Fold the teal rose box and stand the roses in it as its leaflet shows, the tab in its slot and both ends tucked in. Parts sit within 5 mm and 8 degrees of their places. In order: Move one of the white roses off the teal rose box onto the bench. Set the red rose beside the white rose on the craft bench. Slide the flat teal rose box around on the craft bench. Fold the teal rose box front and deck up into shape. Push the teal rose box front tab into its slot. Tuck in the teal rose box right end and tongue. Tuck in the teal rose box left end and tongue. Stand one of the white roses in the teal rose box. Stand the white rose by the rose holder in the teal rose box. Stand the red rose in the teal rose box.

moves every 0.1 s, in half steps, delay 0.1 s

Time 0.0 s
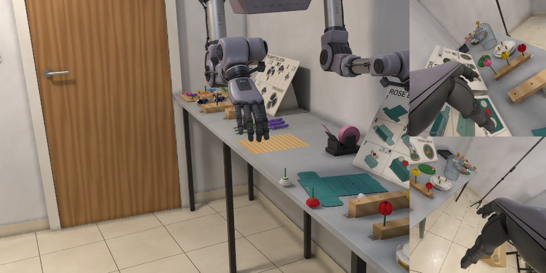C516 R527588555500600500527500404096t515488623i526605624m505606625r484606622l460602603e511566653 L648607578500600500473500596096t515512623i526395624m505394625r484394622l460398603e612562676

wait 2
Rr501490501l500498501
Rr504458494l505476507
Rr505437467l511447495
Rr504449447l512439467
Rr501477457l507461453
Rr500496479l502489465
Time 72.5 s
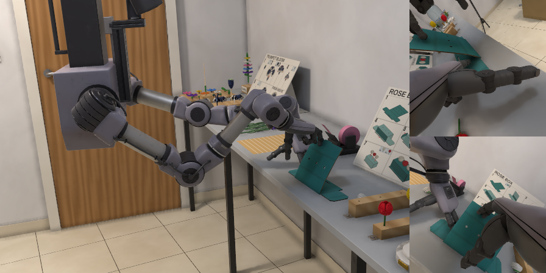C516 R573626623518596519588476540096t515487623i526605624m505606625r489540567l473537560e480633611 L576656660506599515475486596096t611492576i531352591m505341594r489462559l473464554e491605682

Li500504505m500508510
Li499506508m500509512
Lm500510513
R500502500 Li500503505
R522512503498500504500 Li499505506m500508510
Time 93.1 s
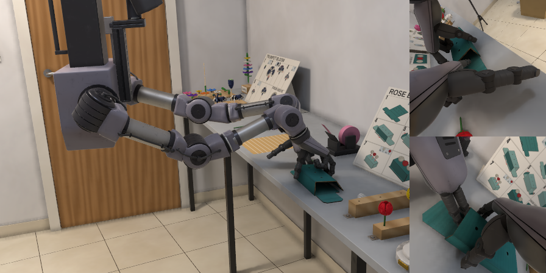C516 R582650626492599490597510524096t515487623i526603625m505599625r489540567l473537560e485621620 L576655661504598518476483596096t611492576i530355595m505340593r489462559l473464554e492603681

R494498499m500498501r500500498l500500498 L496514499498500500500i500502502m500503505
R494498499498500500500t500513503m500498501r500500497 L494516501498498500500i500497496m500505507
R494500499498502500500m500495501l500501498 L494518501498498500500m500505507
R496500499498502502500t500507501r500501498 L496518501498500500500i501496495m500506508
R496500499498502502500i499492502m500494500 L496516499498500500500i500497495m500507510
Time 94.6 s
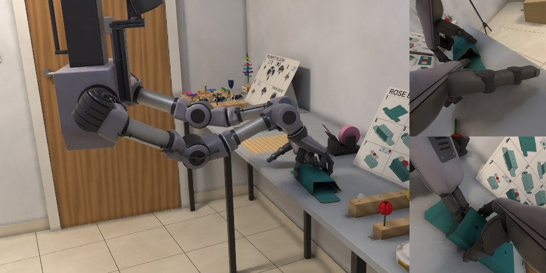C516 R580649626492599488597510521090t515496625i526602625m505600625r489541563l473538557e484622622 L576658660506599510476492597096t611492576i531354593m505341594r489462559l473464554e491607683

Li499510511
Li499510511m500509512
Li499510510
Lm500506508
Rt500502500i500495501m500497500 Lm500501501
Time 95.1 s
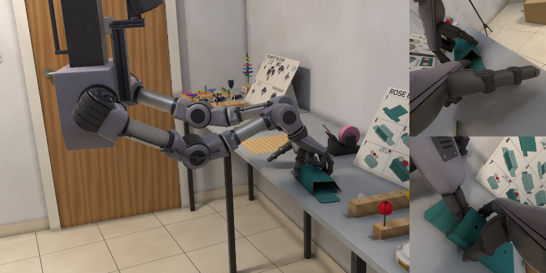C516 R580649626492599488597510521090t515496625i526602625m505600625r489541563l473538557e484622622 L577657659507599508476494597096t611492576i530359599m505345600r489462559l473464554e491607683

R498500500501502504500t500501500i500499500m500499500 Li499505506m500497496
R498500500501502508500t500499500i500501500m500501500 Li500504504m500496494
R500502500503502510500 Li499504505m500498497
R500506500503502510500t500499500i500500501m500500501 Li500504504m500498497
R500508500503502510500 Lm500497496
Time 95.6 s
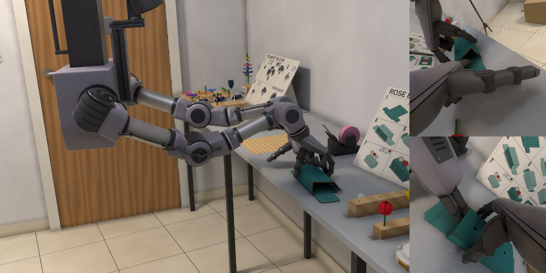C516 R581649626487599490597515519096t515493624i526605624m505603625r489541563l473538557e487619620 L577658660506599509475493597096t611492576i530355596m505341595r489462559l473464554e491607684

R500510500503504510500 Li500503503
R498512500503504508500m500499500 Li499505505m500501501
R498512500501502508500t500503501 Li499507508m500503504
Rm500498500 L494508501506500501500i499509510m500503505
Rt501505502 Li499508509m500502502
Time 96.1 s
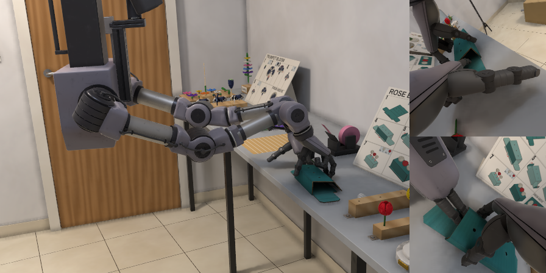C516 R581649626482598492596519518096t515490623i526605624m505604625r489541563l473538557e489615619 L577657660506599509476493597096t611492576i530356596m505342596r489462559l473464554e491607683

Rt501506502m500497501 Li499508509m500500501
Rt501508503 Lm500502503
Ri500498501 Lm500507509
Rt500506502i500497501m500495501r500499503l500499502 Li499509509m500509511
Rt500508502i500495502m500494501r500499502l500499501 Li499507507m500507509
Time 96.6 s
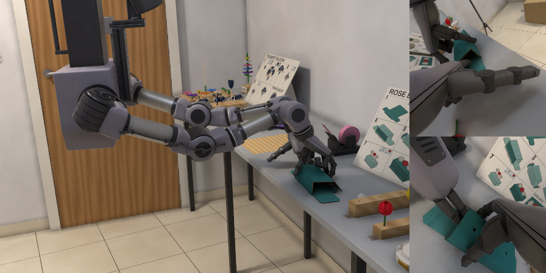C516 R581649626482598492596520518096t515489623i526606624m505604625r489540564l473538558e489615619 L577657660506599509476493597096t611492576i530358598m505344599r489462559l473464554e491607683

Rt500507502r500500501 Li499505506m500508509
Rm500495501r500501498l500500499 Li499505505m500507508
Rt501509502 Li500503503m500504504
R494510499l500501499 Li500498497m500504505
R494508501 Lm500505506
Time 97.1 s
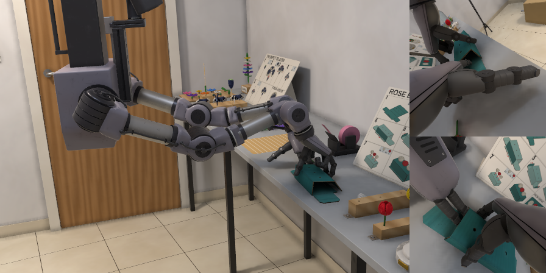C516 R582649626482598492596520518096t515492624i526604625m505603625r489541563l473538557e489615619 L577657660506599509476493597096t611492576i530356596m505343597r489462559l473464554e491608683

Lm500508509
R496506499t500504501m500494500 Li500502501
Li500503503m500511512
Li499504505m500511512
R494504499 Li499505506
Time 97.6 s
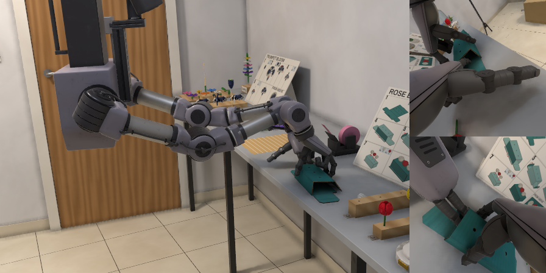C516 R582649627482598492596519518096t515491624i526604625m505602625r489541563l473538557e489615619 L577657660507599509476493597096t611492576i530356595m505343598r489462559l473464554e491608683

Li499504505m500511512
Li499504505
Lm500511512
Rt499505502m500496501
hold
Lm500511512
L495510505506500503500
L498506504496500499500
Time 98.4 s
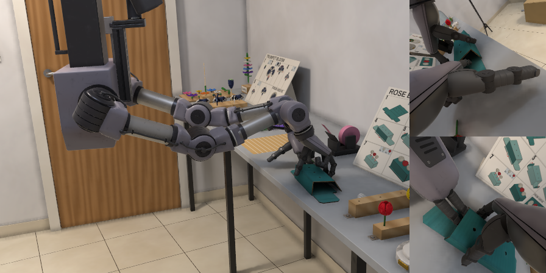C516 R581649626481598492596520518096t515491624i526604625m505603625r489541563l473538557e489615619 L577657660507599507476495597096t611492576i530358598m505346601r489462559l473464554e491608684

L498506500488500496500m500511512
R496504501 L499512494486500496500i500501500m500509509
L500514488488502498500i500498497m500505504
L497514490i500497497m500499499
L495512491502500500500i500497497m500494493
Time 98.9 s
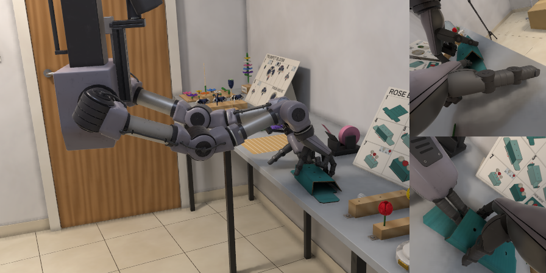C516 R581649627481598492596520517096t514491624i526604625m505602625r489541563l473538557e489615619 L578659658510599496477506597096t611492576i530358598m505351607r489462559l473464554e490611686

R496504499 L495516493508500503500m500492491
L495514495512500504500m500494492
R498502502 L496504498518500504500m500496495
R496500501 L494496497521500507500i500502503m500501500
Rt503506502 L495490495523500507500i499505507m500506507
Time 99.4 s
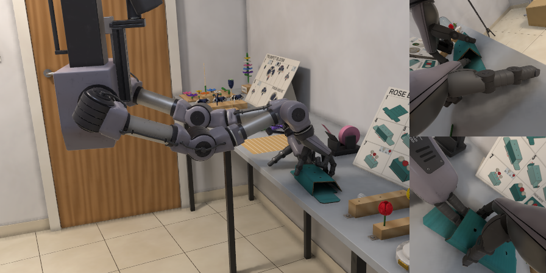C516 R581648626481598492596520517096t513492624i526603625m505602625r489541563l473538557e489615619 L577659658507600506477496597096t611492576i531354593m505341595r489462559l473464554e491607684

R494500501 L495490495524500505500i499507509m500509511
R494500503 L495490495522500505500i499509511m500510512
R494500503 L495496495520500505500i499505506m500511512
L495502495516500504500i500501501m500511512
R494502501t501503501 Li501496495m500511512
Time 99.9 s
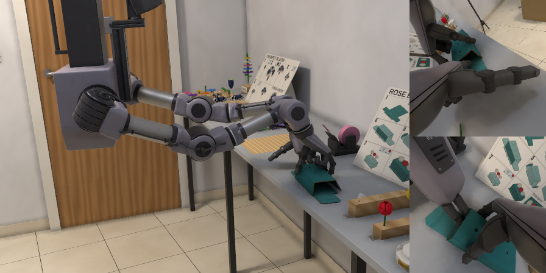C516 R581648626481598492596520517093t515494625i526602625m505601625r489541563l473538557e489615619 L578656658506599514477487597096t611492576i530356597m505344599r489462559l473464554e492601681

R492504501m500496501
Li501496495m500511512
Rt500501500 Li500497496m500511512
Li500501500
Rt500501500 Li500503503
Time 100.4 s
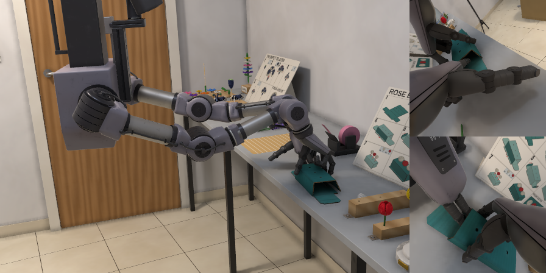C516 R580648626481598492596520517092t515495625i526602625m505601626r489541563l473538557e489615619 L578656658507599515478487597096t611492576i531352591m505344598r489462559l473464554e492601681

Rt500502501m500497500 Li499504505
hold
R494504501
Li500502503
R492504501 Li500503504
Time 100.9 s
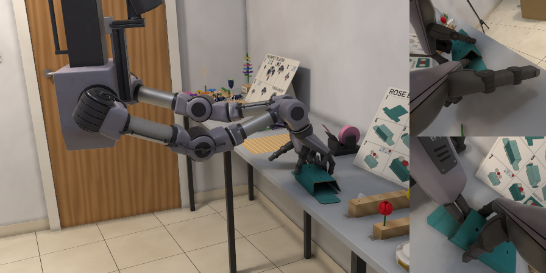C516 R580648626481598492596520517091t515496625i526602625m505602625r489541563l473538557e489615619 L578656658507599515478487597096t611492576i530356596m505344599r489462559l473464554e492601681

R492504501 Li499504505
Li500503504m500511512
R492504501 Li500501501
Li500498497
R492506499 Li501496495m500510511
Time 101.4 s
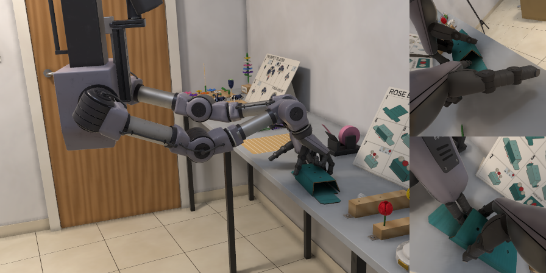C516 R579648626481598492596520517090t515497625i526602625m505601625r489541563l473538557e488616620 L578656658507599514478487597096t611492576i530357598m505344600r489462559l473464554e493601681

R492506499 Lm500509510
Li501496495m500508509
R492504501 Li500497496m500508509
Li500501500m500507508
Li500502503
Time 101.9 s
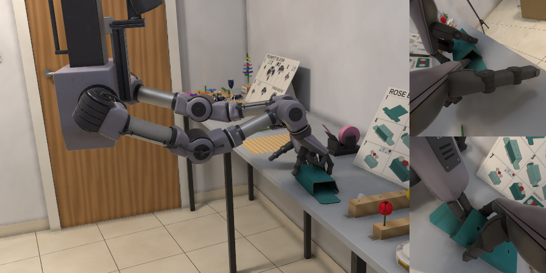C516 R579648626481598492596520517090t515497626i526602625m505601625r489541563l473538557e488617620 L578656658507599515478487597096t611492576i531354593m505343598r489462559l473464554e493600681

Li500504505m500507508
hold
Lm500508510
Li500502503m500509511
R494502499500498498500 Li500503503
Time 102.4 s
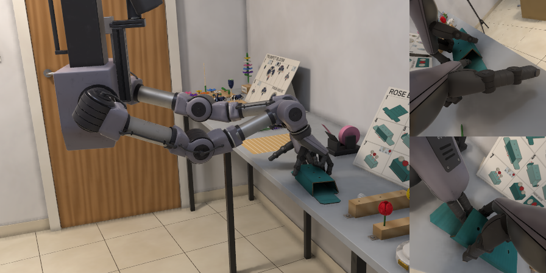C516 R579648626481598492596520517090t515496625i526602626m505601625r489541563l473538557e488617620 L578656657507599515477487597096t611492576i530356596m505344599r489462559l473464554e493600681

R494500499501498496500t500503501i500497501m500496500 Li500502501m500504505
R494500499501500496500 Li500498497m500500501
R494498499502500496500 Li500499498m500497496
R494498499502500496500 Lm500496494
R496500499501500496500 Li500502503m500499498
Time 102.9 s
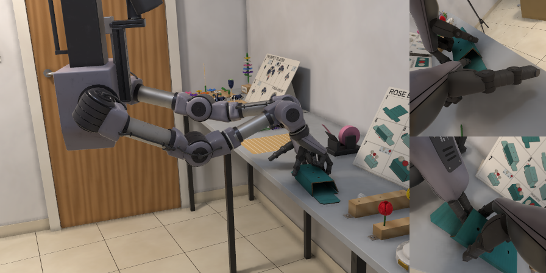C516 R578648626485599493597516517089t515497626i526602626m505601625r489541563l473538557e486620620 L577656658506599516477486596096t611492576i531355593m505340593r489462559l473464554e493600681

R496498499 Li500504505m500500499
R496498501500498498500 Lm500500501
Li499504506m500499499
hold
Li499505506m500503504
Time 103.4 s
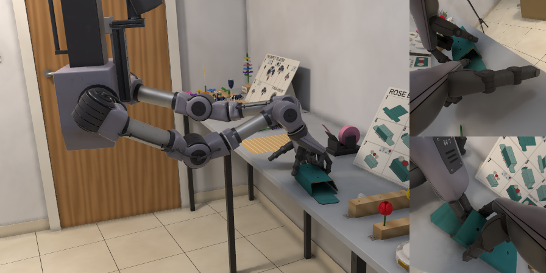C516 R578647626487599493597514518089t515497626i526602626m505601625r489541563l473538557e485621621 L577656658506598516477485596096t611492576i531355595m505340593r489462559l473464554e493600681

Lm500505507
Li500501501m500507510
R494504501 Li501496495m500510512
R492502501500502500500
R492502501
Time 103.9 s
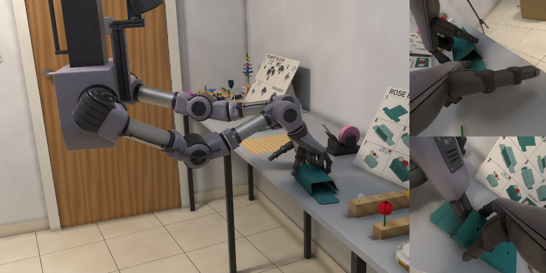C516 R578647626488599493598513517089t515498626i526603625m505601625r489541563l473538557e485622621 L578656657506599516478486596096t611492576i531353593m505343597r489462559l473464554e493600681

R492502501i500496501 Li500498496
R492502501500500502500t500501500 Li500501501m500510511
R492502501m500495500
R492502501500502502500m500494501 Lm500511512
R490504501m500495500 Li500496495
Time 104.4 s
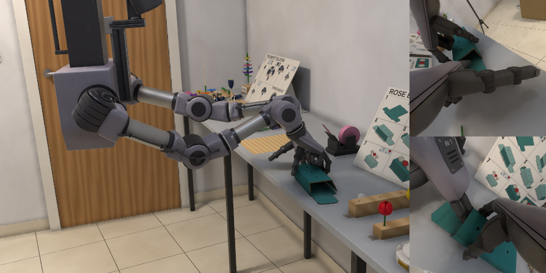C516 R577647626487599493598514515089t515499626i526604625m505602625r489541563l473538557e484622621 L578656657507599515478487597096t611492576i531355595m505343598r489462559l473464554e492600681

hold
R492504501500500502500 Lm500511512
R492502501m500495501 Li500499498
R490502501 Li500501501
R492502501500500502500 Li500501501
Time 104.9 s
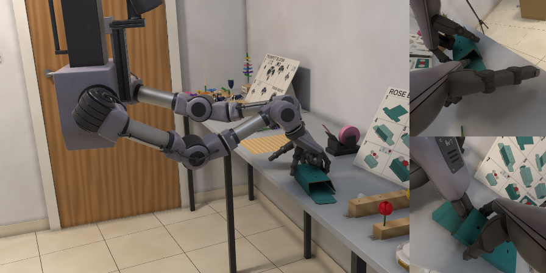C516 R576647626487599493598514515089t515499626i526604625m505602625r489541563l473538557e484623622 L578656657507599515478487597096t611492576i531354594m505343598r489462559l473464554e492600681

hold
Li501496495
hold
hold
Li500499498
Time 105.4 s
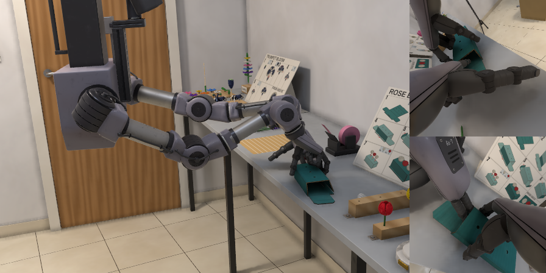C516 R576647626487599493598514515089t515499626i526604625m505602625r489541563l473538557e484623622 L578656657507599515478487597096t611492576i531353592m505343598r489462559l473464554e492600681

Li500501501
Li500501501
Li500499499
Li501496495
hold
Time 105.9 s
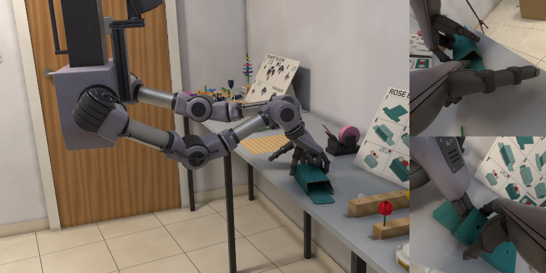C516 R576647626487599493598514515089t515499626i526604625m505602625r489541563l473538557e484623622 L578656657507599515478487597096t611492576i531354594m505343598r489462559l473464554e492600681

Li500498497
Li500500501
hold
Li500502502
Li500503504
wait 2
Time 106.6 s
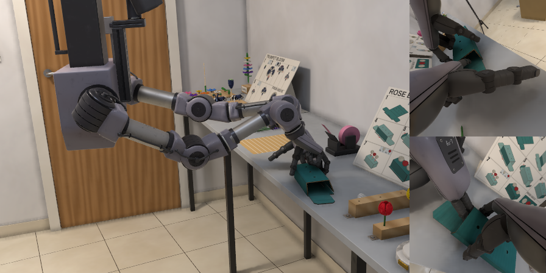C516 R576647626487599493598514515089t515499626i526604625m505602625r489541563l473538557e484623622 L578656657507599515478487597096t611492576i530355595m505343598r489462559l473464554e492600681

Rt500499500 Li500502502
Rt501507499 Li500501501
Rt501508499 Li500500499
Rt501508499 Li500501501
Rt501507499 Li500502502
Rt502511498 Li499504505
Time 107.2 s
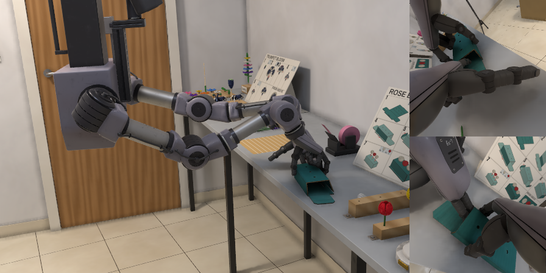C516 R576647626487599493598514515081t516507625i526604625m505602625r489541563l473538557e484623622 L578656657507599515478487597096t611492576i530356595m505343598r489462559l473464554e492600681

Rt502515497 Li499505506
Rt502517497 Li499506507
Rt502517497 Lm500511512
Rt502517499
Rt502516500 Lm500511512
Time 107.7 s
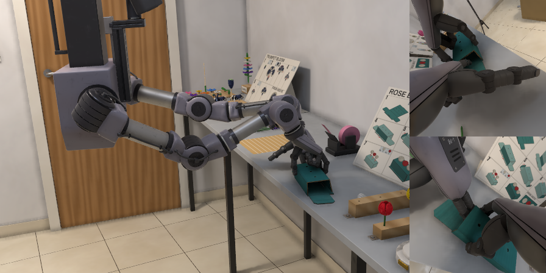C516 R576647626487599493598514515076t517512624i526604625m505602625r489541563l473538557e483623622 L577655657506599515477487597096t611492576i530358598m505344599r489462559l473464554e493600681

Li499504504
Li500503503
Li500502502
Li500501501m500510511
Li500500499
L496506503506500503500i500499499m500509510
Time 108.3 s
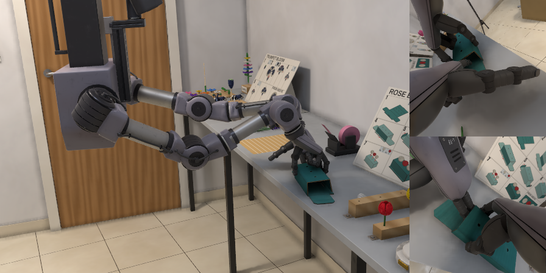C516 R576647626487599493598514515075t518513625i526604625m505602625r489541563l473538557e484623622 L578655657506599515478487597096t611492576i530358598m505344599r489462559l473464554e493600681

L498502502502500502500i500499499m500509510
L498502502496500501500m500508509
L498506504490500499500i500498498m500506506
L496510501488502498500m500503504
L494512499488504498500m500501500
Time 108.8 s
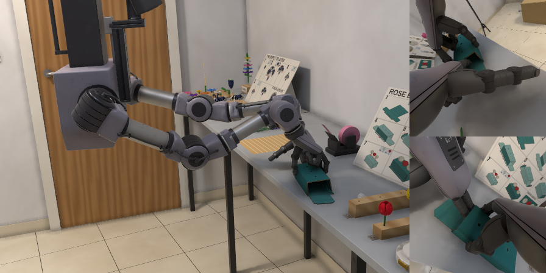C516 R576647626486599493598514515075t518513625i526604625m505602625r489541563l473538557e484623622 L578656657508599508478494597096t611492576i530356596m505348604r489462559l473464554e492603683

L494514499i500501501m500498497
L496516499m500496495
L498520500
L498522500m500496494
Li500501501m500496494
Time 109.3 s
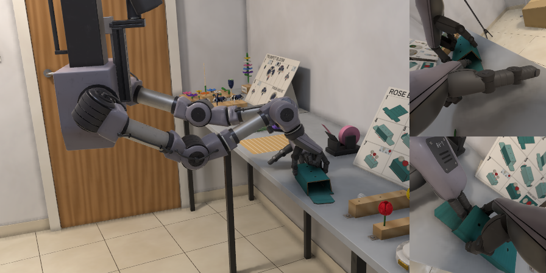C516 R576647626486599493598515515075t518514625i526604625m505602625r489541563l473538557e484623622 L577659656509600502480500598096t611492576i531355595m505342597r489462559l473464554e492605684

L496512499i500504504m500496494
Li499506507m500496494
Li499509510
Rt499497500i500499500m500492500 Li499508509m500503504
Rt499496499i500501499m500489500 Li499508510m500505508
